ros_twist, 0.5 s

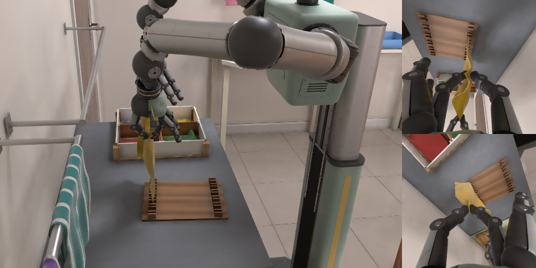R 503 -42 321, 1 2 -100, -85 52 1, 0, tips 0 -9 145, 23 89 140, 0 5 148, -23 89 140. L 518 135 276, 0 -32 -95, 100 1 0, 0, tips 0 11 146, 23 -78 145, 0 -7 149, -23 -79 145. Base. Camera 552 1204 800, -15 -89 -44, -99 15 3

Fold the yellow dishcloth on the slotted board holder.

right_twist: {linear: {x: -0.007, y: 0.007, z: -0.055}, angular: {x: 0.10, y: -0.05, z: 0.57}}
right_gripper: {position: 0.000}
right_thumb: {thumb_x: 0.000, thumb_y: 0.000, thumb_z: 0.000}
right_index: {index_x: 0.000, index_y: 0.000, index_z: 0.000}
right_middle: {middle_x: 0.000, middle_y: 0.000, middle_z: 0.000}
right_ring: {ring_x: 0.000, ring_y: 0.000, ring_z: 0.000}
left_twist: {linear: {x: 0.001, y: 0.024, z: -0.003}, angular: {x: 0.30, y: -0.01, z: -0.16}}
left_gripper: {position: 0.000}
left_thumb: {thumb_x: 0.000, thumb_y: 0.000, thumb_z: 0.000}
left_index: {index_x: 0.000, index_y: 0.000, index_z: 0.000}
left_middle: {middle_x: 0.000, middle_y: 0.000, middle_z: 0.000}
left_ring: {ring_x: 0.000, ring_y: 0.000, ring_z: 0.000}
cmd_vel: {linear: {x: 0.000, y: 0.000}, angular: {z: 0.000}}
